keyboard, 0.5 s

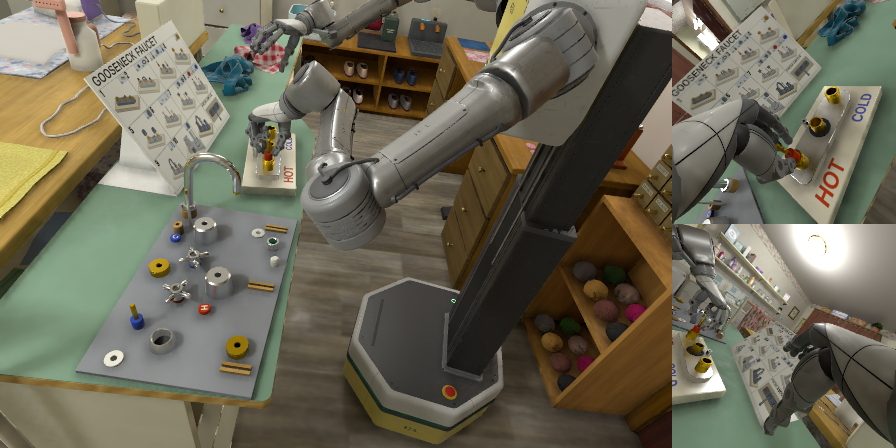R -132 448 1217, -40 79 -47, -52 -62 -59, 104, tips 9 -10 133, 25 112 135, 6 113 135, -11 113 131. L -98 537 874, -4 100 2, 88 5 -47, 21, tips 16 -34 133, 26 -71 135, 4 -71 135, -11 -46 61. Base. Camera 1479, 8 66 75, 99 -12 0

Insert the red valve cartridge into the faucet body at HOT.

L> r4 w1 k1 l2 thumb 1 1 1 index 0 1 0 middle 1 1 0 ring 0 2 8
